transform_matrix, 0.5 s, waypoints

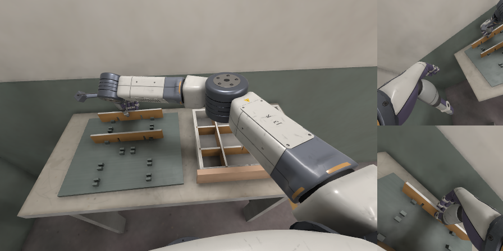R 643 148 881, 0 0 -100, 100 4 0, 2, tips 15 38 125, 21 55 126, 4 54 125, -13 50 122, -28 51 110. L 371 504 1149, 0 0 -100, -100 0 0, 96, tips 15 12 123, 21 -106 124, 4 -106 125, -13 -107 122, -28 -104 102. Base. Head -11 50. Camera 126 -15 1354, 63 -13 -76, -19 -98 0
right matrix: -0.043 0.999 -0.001 0.643 0.999 0.043 -0.002 0.148 -0.002 -0.002 -1.000 0.881; gripper: 0.002; thumb: 0.015 0.038 0.125; index: 0.021 0.055 0.126; middle: 0.004 0.054 0.125; ring: -0.013 0.050 0.122; little: -0.028 0.051 0.110
left matrix: -0.001 -1.000 0.000 0.371 -1.000 0.001 0.000 0.504 0.000 0.000 -1.000 1.149; gripper: 0.096; thumb: 0.015 0.012 0.123; index: 0.021 -0.106 0.124; middle: 0.004 -0.106 0.125; ring: -0.013 -0.107 0.122; little: -0.028 -0.104 0.102
base: 0.000 0.000 0.000
head: -0.196 0.867

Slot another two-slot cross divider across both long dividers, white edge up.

right matrix: -0.252 0.968 0.000 0.625 0.968 0.252 -0.003 0.115 -0.003 0.000 -1.000 0.960; gripper: 0.000; thumb: 0.016 0.051 0.121; index: 0.020 0.048 0.123; middle: 0.005 0.052 0.124; ring: -0.012 0.048 0.121
left matrix: -0.001 -1.000 0.001 0.370 -1.000 0.001 0.000 0.504 0.000 -0.001 -1.000 1.149
head: -0.193 0.866
